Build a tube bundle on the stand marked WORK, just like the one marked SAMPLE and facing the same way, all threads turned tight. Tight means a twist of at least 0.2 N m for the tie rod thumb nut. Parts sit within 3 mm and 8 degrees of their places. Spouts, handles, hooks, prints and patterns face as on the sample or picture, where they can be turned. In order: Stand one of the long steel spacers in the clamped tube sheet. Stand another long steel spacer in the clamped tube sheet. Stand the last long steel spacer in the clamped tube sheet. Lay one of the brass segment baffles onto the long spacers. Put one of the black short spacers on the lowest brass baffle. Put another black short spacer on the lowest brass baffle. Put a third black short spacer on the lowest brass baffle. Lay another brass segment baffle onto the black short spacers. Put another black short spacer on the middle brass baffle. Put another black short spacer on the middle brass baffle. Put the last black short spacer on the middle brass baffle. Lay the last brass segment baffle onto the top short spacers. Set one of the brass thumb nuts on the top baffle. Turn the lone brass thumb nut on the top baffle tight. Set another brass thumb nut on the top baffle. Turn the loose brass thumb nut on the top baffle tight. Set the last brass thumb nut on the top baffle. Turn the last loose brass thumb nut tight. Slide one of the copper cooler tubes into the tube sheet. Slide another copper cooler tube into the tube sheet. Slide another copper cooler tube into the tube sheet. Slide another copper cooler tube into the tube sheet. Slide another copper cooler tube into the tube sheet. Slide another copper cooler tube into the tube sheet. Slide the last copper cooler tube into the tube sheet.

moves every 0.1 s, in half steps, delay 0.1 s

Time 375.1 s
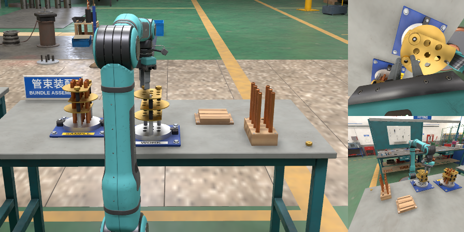C518 R467612699499600499554500416025

R498498498500652500500
R498498498500652500500
R498498498500652500500
R498498498500650500500
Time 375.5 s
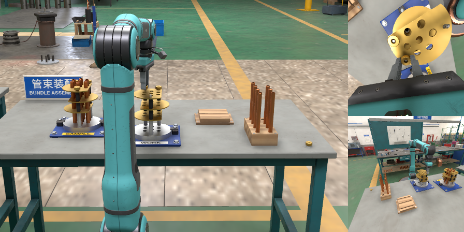C518 R467612699499600500474500404025

R498498498500650500500
R498498498500652500500
R498498498500652500500
R498498498500652500500
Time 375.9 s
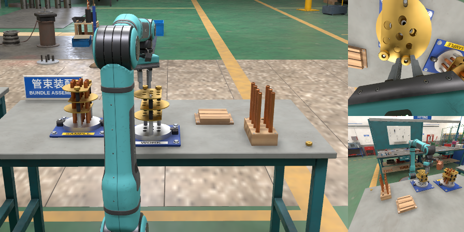C518 R467612699500600501407500464025

R498498498500652500500
R498498498500652500500
R498498498500652500500
R498498498500652500500
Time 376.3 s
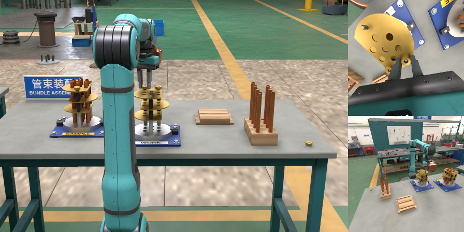C518 R467612699500600501411500545025

R498498498500652500500
R498498498500652500500
R498498498500650500500
R498498498500650500500
